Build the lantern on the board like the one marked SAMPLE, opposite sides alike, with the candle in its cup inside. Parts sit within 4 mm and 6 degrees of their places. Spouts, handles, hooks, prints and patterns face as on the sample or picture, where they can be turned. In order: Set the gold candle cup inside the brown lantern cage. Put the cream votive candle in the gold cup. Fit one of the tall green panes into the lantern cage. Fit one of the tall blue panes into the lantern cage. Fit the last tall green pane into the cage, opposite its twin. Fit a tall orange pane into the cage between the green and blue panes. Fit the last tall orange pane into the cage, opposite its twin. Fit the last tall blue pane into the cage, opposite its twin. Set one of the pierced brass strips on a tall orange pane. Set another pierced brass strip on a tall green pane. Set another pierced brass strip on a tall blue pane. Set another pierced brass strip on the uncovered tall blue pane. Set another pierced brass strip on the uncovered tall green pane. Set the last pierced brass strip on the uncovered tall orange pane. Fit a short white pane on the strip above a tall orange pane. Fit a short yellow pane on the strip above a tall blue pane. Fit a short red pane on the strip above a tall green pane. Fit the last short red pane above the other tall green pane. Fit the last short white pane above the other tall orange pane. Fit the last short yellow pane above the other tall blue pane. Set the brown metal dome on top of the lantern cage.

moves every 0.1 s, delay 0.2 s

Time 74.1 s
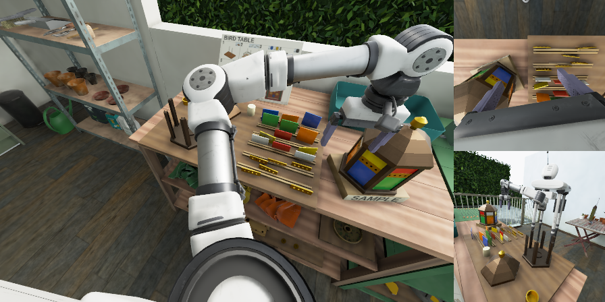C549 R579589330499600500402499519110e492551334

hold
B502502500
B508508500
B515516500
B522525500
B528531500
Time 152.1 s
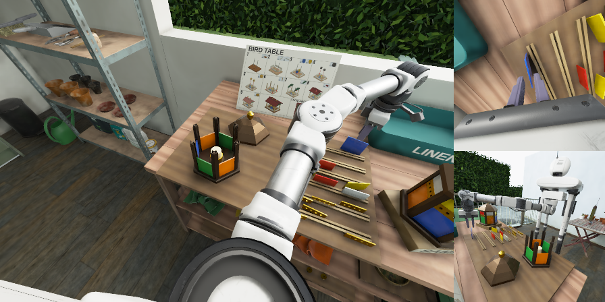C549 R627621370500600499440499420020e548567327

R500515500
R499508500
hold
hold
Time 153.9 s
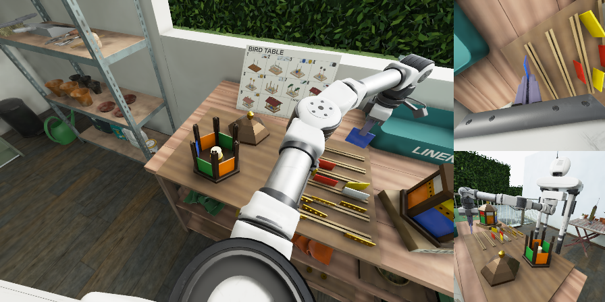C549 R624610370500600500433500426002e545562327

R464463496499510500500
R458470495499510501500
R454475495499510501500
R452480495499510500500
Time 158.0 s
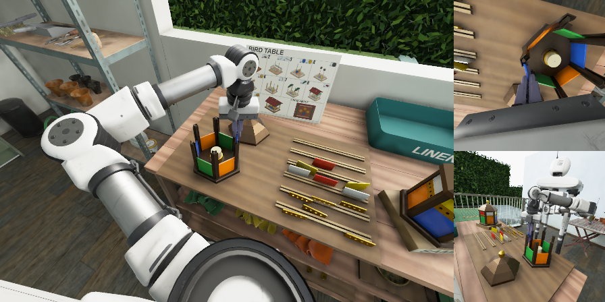C549 R509609358500600500400500500002e436563307

R500526499
R500516499500500500518
R500507500
hold
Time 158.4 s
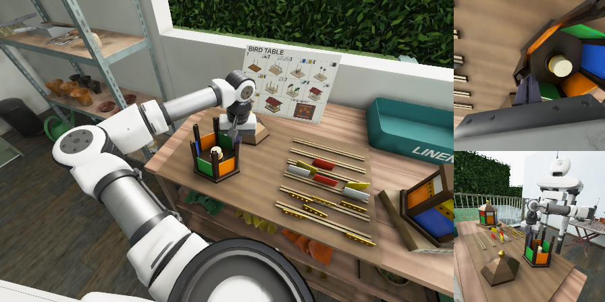C549 R509622358500600500400500500002e435569307

hold
hold
hold
hold
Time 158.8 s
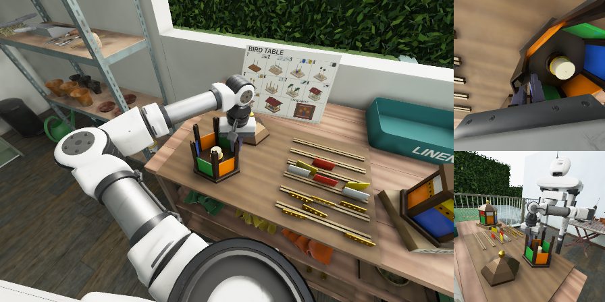C549 R509623358500600500400500500020e435569307

hold
R500492500
R500483500
R500470500
R501460499500499500500
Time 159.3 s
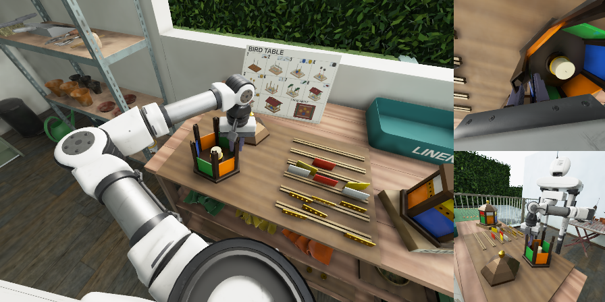C549 R509620358500600499400500500020e436567307

R505454496500494500500
R511456492500487500500
R523468484500483500500
R534483475500482500500
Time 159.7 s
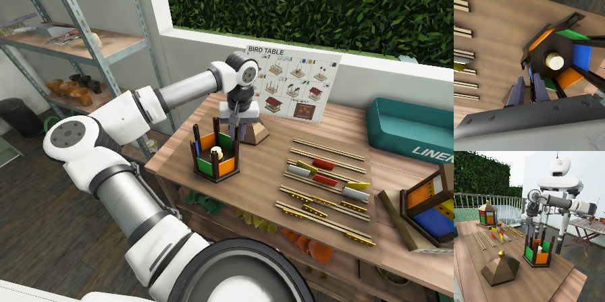C549 R511603357500600500400500493020e438557307

R539495471500482500500
R540501470500482500500
R541504469499482500500
R541507469499482499500
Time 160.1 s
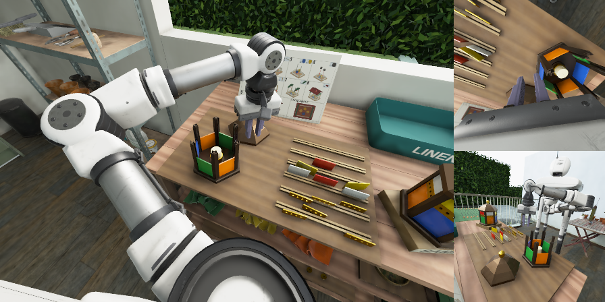C549 R523597348499600500405499470020e442551309

R540510470500482499500e524494517
R539512471500481500500e526502521
R538517471499481500500
R536523473499482499500e530507521
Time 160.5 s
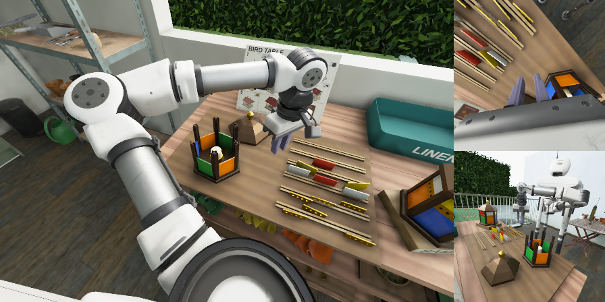C549 R540600335499600500416499446020e452546316

R533528475500482499500e529517523
R528535478500481500500
R521541484500482500500
R513543490500483500500
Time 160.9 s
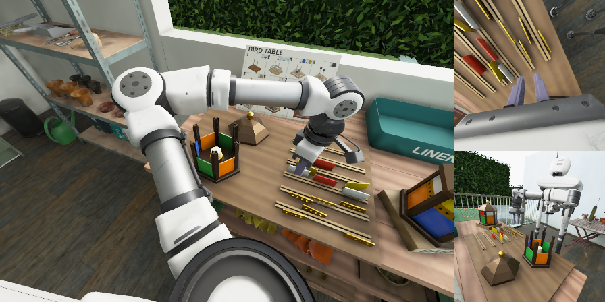C549 R555609323499600500434499425020e465550325

R506535495500487499500
R502524499500493499500
R500512500
R500505499500499500500
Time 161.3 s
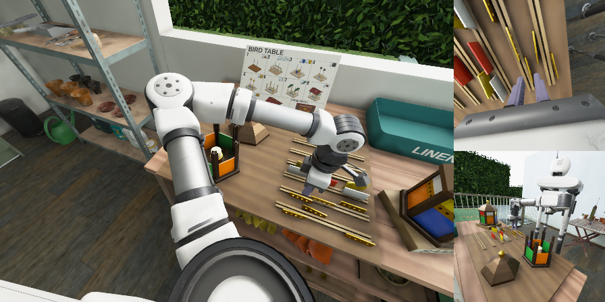C549 R561626318499600499453499412020e473554330

hold
hold
R500500501
hold
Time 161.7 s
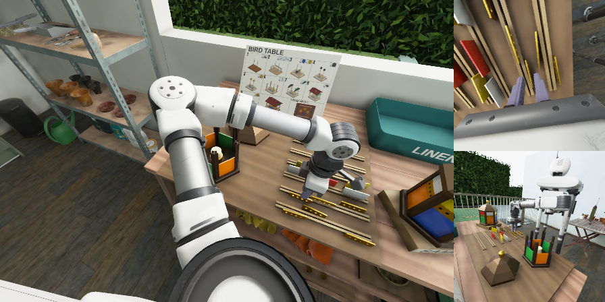C549 R562629318499600499456499410020e473556331

R500500500
hold
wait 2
R499505500
R498511500
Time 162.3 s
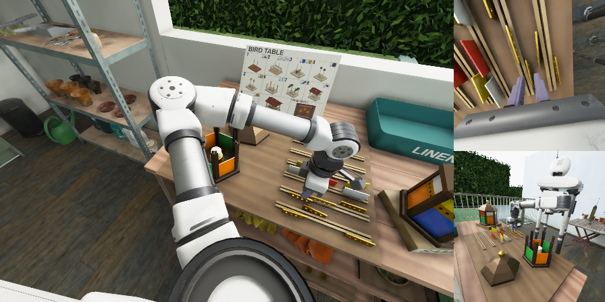C549 R562629318499600499456499410020e474556331

R498515501
R498516501501500500500
R499514500
R500510500
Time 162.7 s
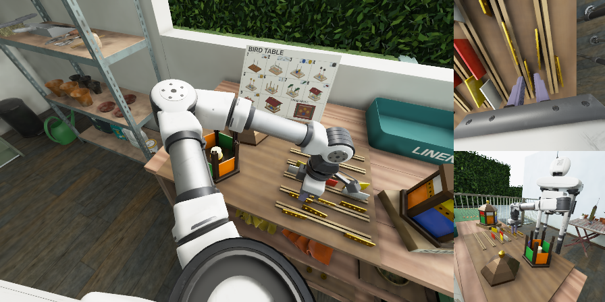C549 R561634318499600500456499410020e473558331

R500506500
hold
hold
R500500500500500500480
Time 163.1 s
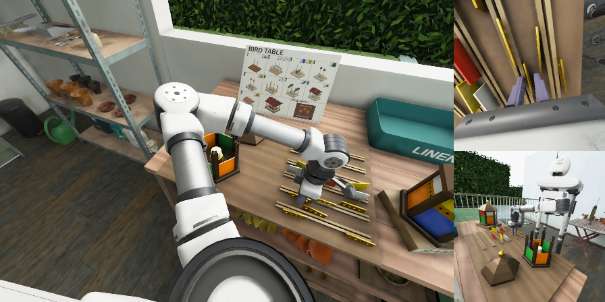C549 R561638318499600500456500410020e474559332

hold
hold
hold
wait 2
R500498500
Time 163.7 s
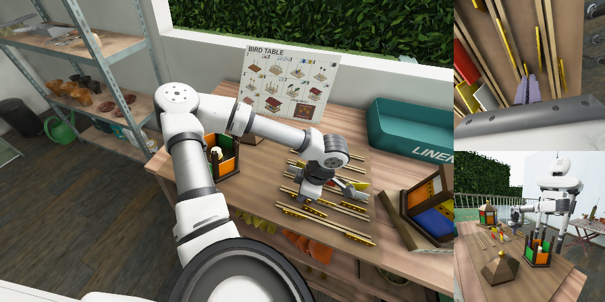C549 R561638318499600500456500410002e474560332

R500492500
R499483501500499499500
R498470502500495499500
R495460504500491500500
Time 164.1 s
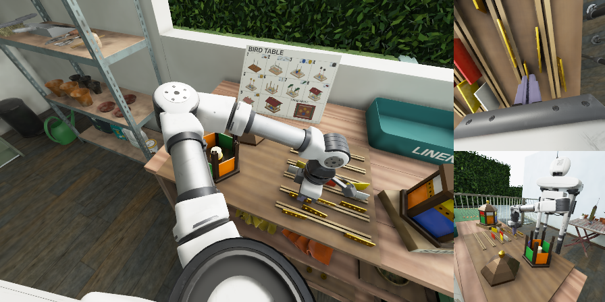C549 R561637318499600500456500410002e474559332

R489455508500488500500
R482454512500487500500
R475458517499487500500
R470463521499487500500e471499483
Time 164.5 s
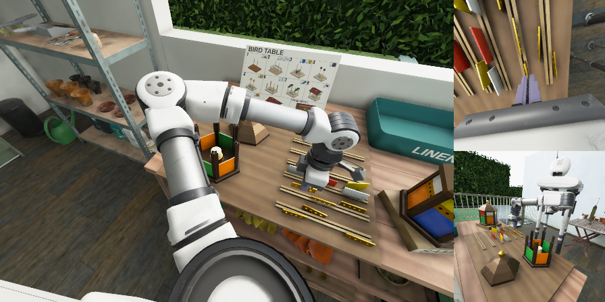C549 R557619321500600501469501405002e466549325

R466470525500487501500e469511486
R462476527500488501500e471508483
R460481528500488501500
R459484528500487500500
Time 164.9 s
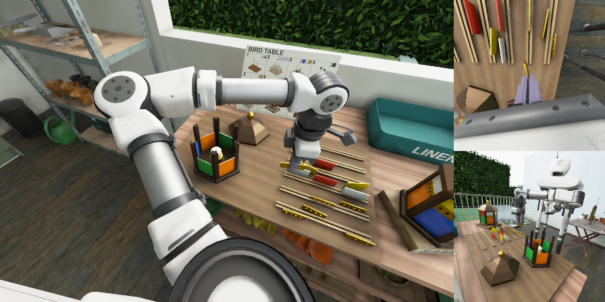C549 R544604330500600500488500401002e453550318

R458487529500487500500
R457490530500487501500
R457493530500487501500
R457495530500488500500
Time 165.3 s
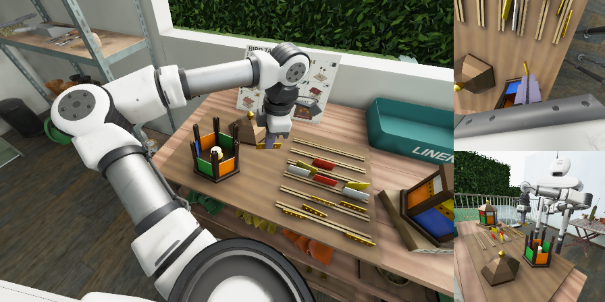C549 R529597341500600500504500400002e444550311

R456496530500487500500e487496483
R456497530500487501500e490493485
R456498530501487501500
R457500530501488501500
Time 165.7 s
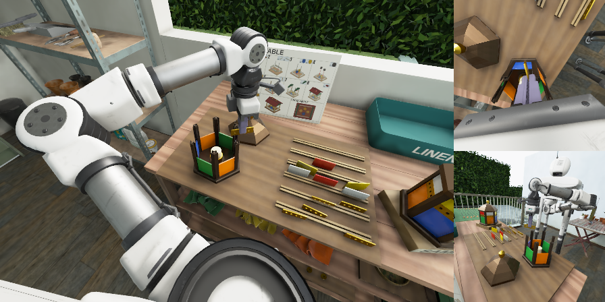C549 R508595356500600499526499403002e436549301

R457502530500488500500
R460503528500488500500
R470505520501491501500
R482507512501494501500
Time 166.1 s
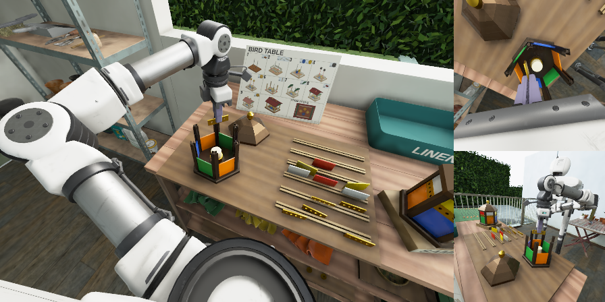C549 R490595369500600499543499410002e434551299

R492505506
R498503502500499500500
R500501500
hold
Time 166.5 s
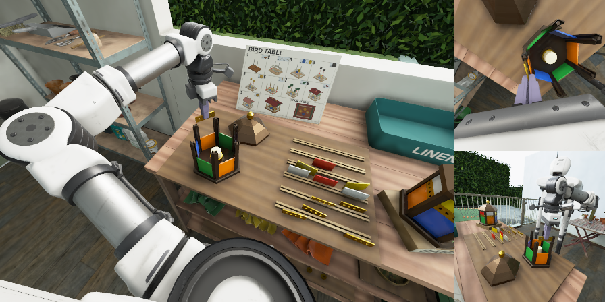C549 R483597374500600499550500413002e433552299

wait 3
R500504500
R501508500
R500510500
R500510500
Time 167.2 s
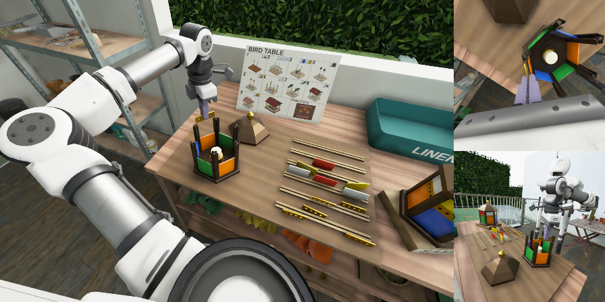C549 R483598374500600499550500413002e433552299

R500515500
R500522500
R500529500
R500530500
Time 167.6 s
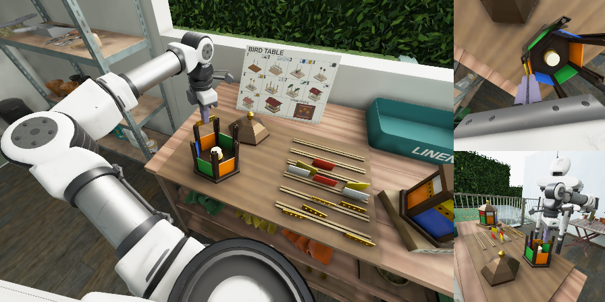C549 R483605374500600499550500413002e432556300

R500524500
R500515500500500500518
R500507500
hold
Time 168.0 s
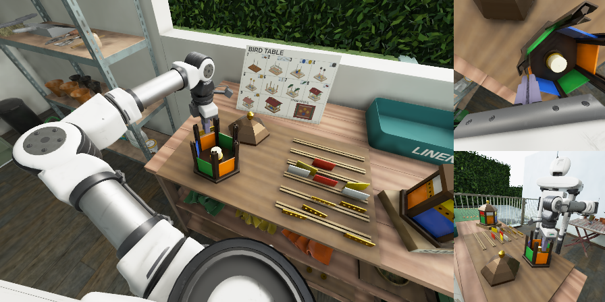C549 R483615374500600499550500413002e431560300

hold
hold
hold
hold
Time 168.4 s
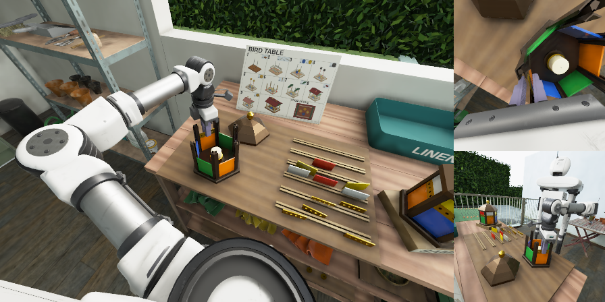C549 R483617374500600499550499413020e431561300

hold
R500491500
R502482498
R508471492500501500500
R516466484500502500500
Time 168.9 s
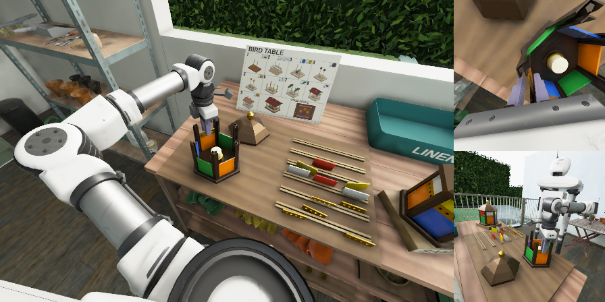C549 R483614374500600499550500413020e431560300

R526468475500507500500
R534476468500512500500
R538484464500515500500
R539489462499515500500
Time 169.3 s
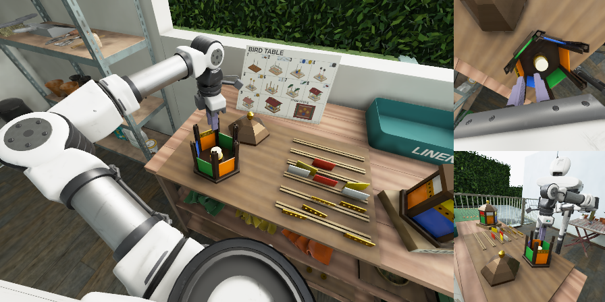C549 R493600364500600500541500409020e432552298

R540492461499515499500
R540495461499515499500
R540498461500515500500
R541500461500515500500
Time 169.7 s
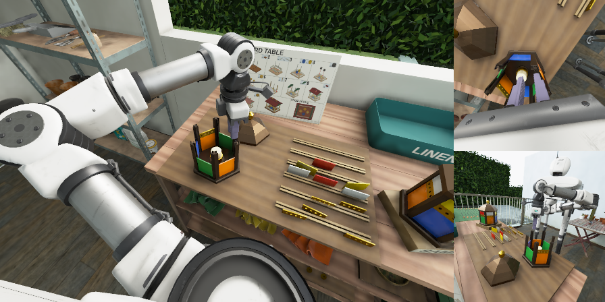C549 R510597347500600500520500402020e434549299

R541501461499515499500
R540503461499515499500
R539507462500515499500
R539511462500515500500
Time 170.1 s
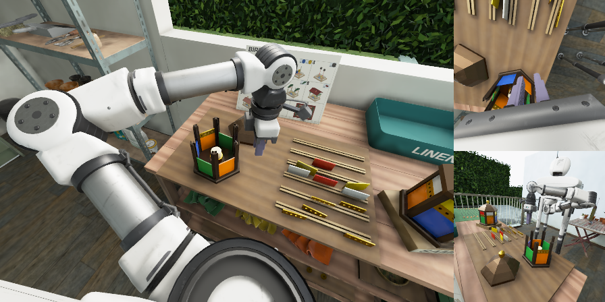C549 R527597330499600500497500400020e440547305

R538516463499515500500
R537522465499514500500
R532530468500513499500
R528537472500511499500
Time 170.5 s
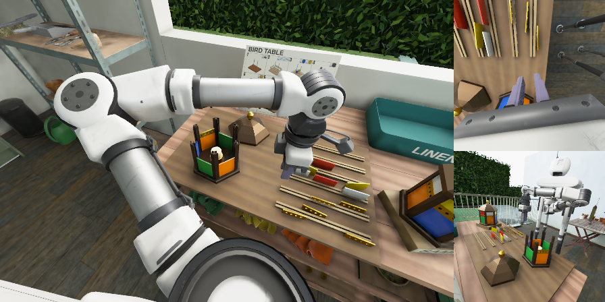C549 R542604314499600500476500403020e453545316

R520544480
R513547487499502500500
R507539493
R503527497
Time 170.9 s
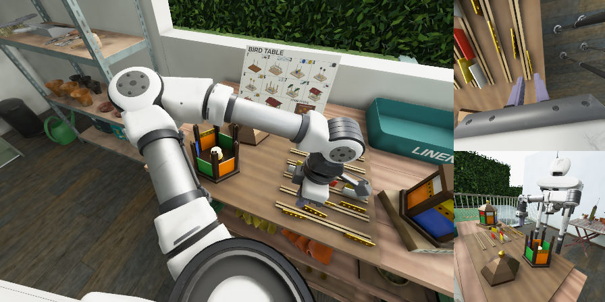C549 R551622305499600500466500406020e465549325

R500514500
R499505501
R500501501
hold
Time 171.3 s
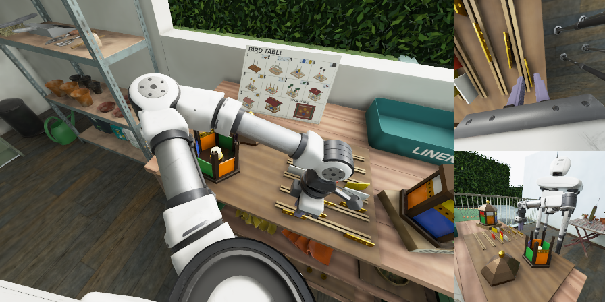C549 R552629304500600500466500406020e467553327

R500500500
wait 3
R500506500
R499511500
R499515500
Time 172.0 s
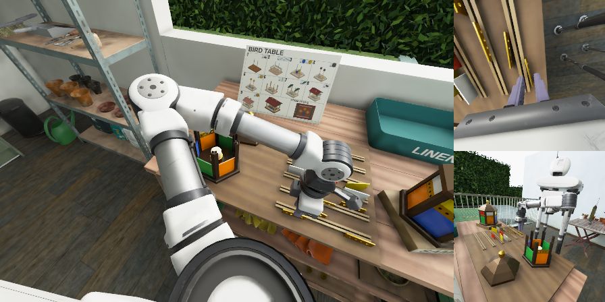C549 R552630305500600500466500406020e467553327

R499517501501500500500
R499515501
R499510500
R500505500
